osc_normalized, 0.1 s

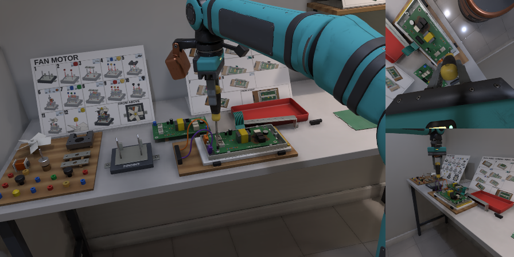R 561 277 218, 0 -3 -100, -98 21 -1, 31. Camera -210 266 566, 86 9 -50, 5 -100 -8

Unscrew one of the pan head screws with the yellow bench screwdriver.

[0.000, 0.000, 0.000, 0.004, 0.001, 0.319, 0.99]
